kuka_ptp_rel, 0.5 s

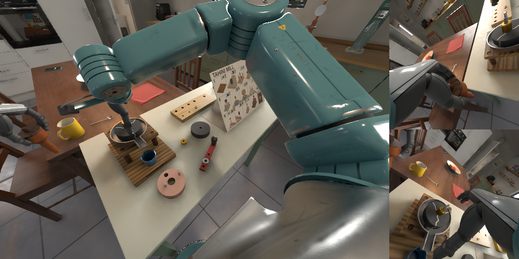R joints 128 19 -109 104 -112 76 -83, 564 -57 218, 10 -2 -99, 98 -14 11, 96, tips 15 -26 115, 21 120 115, 4 121 117. L joints 92 31 -61 65 76 -72 -6, 681 197 193, 0 0 -100, -82 57 0, 46, tips 15 -14 124, 21 -74 125, 4 -75 125. Torso joints 239. Base. Camera 162 -48 494, 57 -41 -71, -59 -81 0

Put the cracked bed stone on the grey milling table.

R: PTP_REL {A1 -7.44, A2 1.28, A3 -0.09, A4 -11.43, A5 -1.97, A6 -17.97, A7 -22.93}
L: PTP_REL {A1 0.00, A2 0.04, A3 0.00, A4 0.12, A5 -0.02, A6 -0.02, A7 0.08}
L: GRIP(30.9)
